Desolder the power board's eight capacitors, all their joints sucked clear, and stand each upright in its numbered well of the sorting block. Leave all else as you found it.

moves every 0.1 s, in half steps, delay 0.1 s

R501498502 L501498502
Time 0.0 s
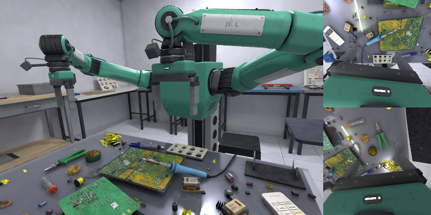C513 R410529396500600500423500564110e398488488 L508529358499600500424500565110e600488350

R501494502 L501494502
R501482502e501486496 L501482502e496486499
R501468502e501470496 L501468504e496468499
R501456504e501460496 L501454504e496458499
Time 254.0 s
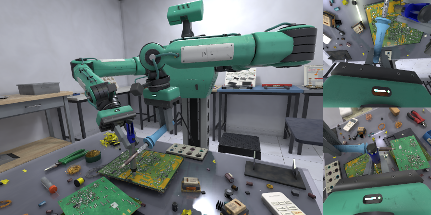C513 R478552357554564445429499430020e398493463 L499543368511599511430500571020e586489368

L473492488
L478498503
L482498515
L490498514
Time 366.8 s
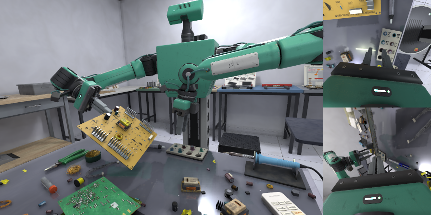C513 R452536389577560479442580516002e388517491 L510555393479598506549505587028e611488370

L418442477505500520500
L416442476505500520500e460488495
L416444476505500520500
L416444476507500519500
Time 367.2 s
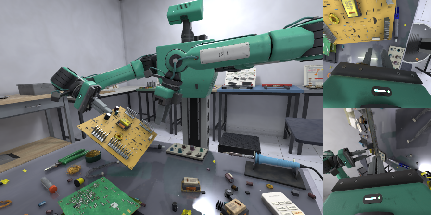C513 R452536390577560479442580516002e388517491 L491542387465593510548509587028e602486368

L416446476507500521500
L413446475505500521500
L414448477505498521500
L412456479505498521500e446506502
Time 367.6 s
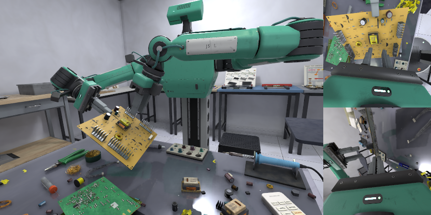C513 R452536390577560479442580516002e388517491 L472531381452586514547511588028e592487368

L414482490505500521500
L421506498505500520500
L454512501503500514500
L485504501
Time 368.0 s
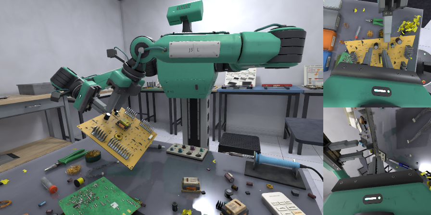C513 R452536389577560479442580516002e388517491 L456530380441579518545514588028e581492369

hold
hold
hold
L503500501
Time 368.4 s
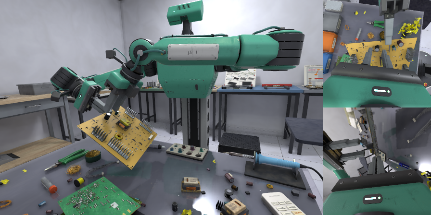C513 R452536390577560479442580516002e388517491 L456530380441579517545515588028e582492369

hold
L505500502
hold
hold
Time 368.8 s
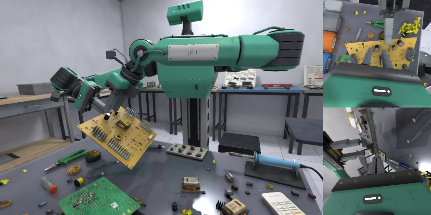C513 R452536390577560479442580516002e388517491 L456530380441579517545515588028e582492369

hold
L492510503
L487522505499500498500
L489518504
L495506504
